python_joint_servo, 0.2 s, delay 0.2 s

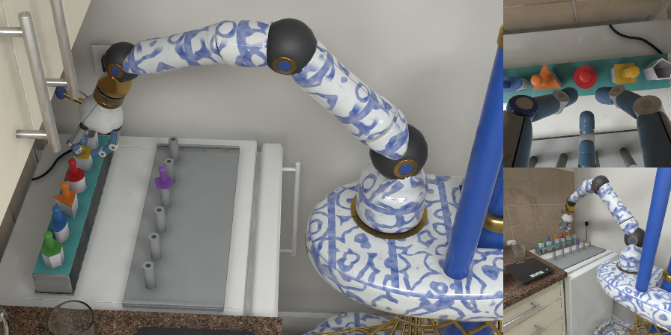R joints -11 36 -23 79 19 43 109, 697 -45 1025, 43 -4 -90, -53 -82 -22, 24, tips 0 -20 146, 17 9 146, -17 10 146. Torso joints 523. Base. Camera 278 1157 2091, 4 -74 -68, -100 -6 0
arm.servo_j([-0.188, 0.621, -0.395, 1.374, 0.331, 0.755, 1.907])
arm.gripper.move(0.024)
arm.move_thumb(0.000, -0.020, 0.146)
arm.move_index(0.017, 0.009, 0.146)
arm.move_middle(-0.017, 0.010, 0.146)
torso.move(0.523)
base.move(0.000, 0.000, 0.000)

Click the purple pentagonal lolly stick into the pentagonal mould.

arm.servo_j([-0.428, 0.338, -0.564, 1.859, 0.190, 0.514, 2.128])
arm.gripper.move(0.025)
arm.move_thumb(0.000, -0.020, 0.147)
arm.move_index(0.018, 0.010, 0.147)
arm.move_middle(-0.018, 0.010, 0.146)
